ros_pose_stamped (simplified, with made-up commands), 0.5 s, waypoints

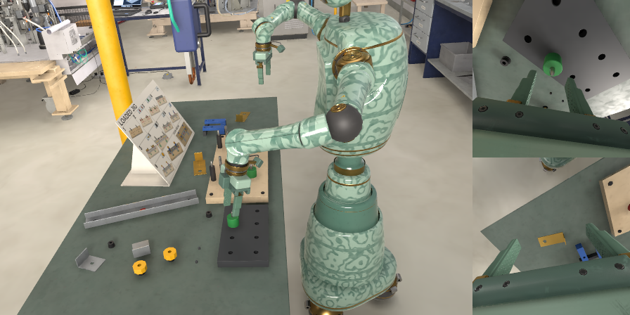R 336 -281 1078, 1 0 -100, 26 97 0, 110. L 440 489 950, 19 10 -98, -50 87 -1, 49. Base. Camera 306 1462 1693, 9 -86 -50, -99 -6 -8
right_pose: {position: {x: 0.3363, y: -0.2809, z: 1.0783}, orientation: {x: 0.130, y: 0.992, z: 0.000, w: 0.003}}
right_gripper: {position: 0.1100}
left_pose: {position: {x: 0.4405, y: 0.4886, z: 0.9501}, orientation: {x: -0.256, y: 0.961, z: 0.025, w: 0.103}}
left_gripper: {position: 0.0491}
base: {forward: 0.0000, left: 0.0000, turn_left: 0.000}

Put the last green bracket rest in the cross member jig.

right_pose: {position: {x: 0.3365, y: -0.2810, z: 1.0783}, orientation: {x: 0.130, y: 0.992, z: 0.000, w: 0.003}}
left_pose: {position: {x: 0.4391, y: 0.4886, z: 0.9091}, orientation: {x: -0.255, y: 0.961, z: 0.024, w: 0.104}}
base: {forward: 0.0002, left: 0.0002, turn_left: 0.000}
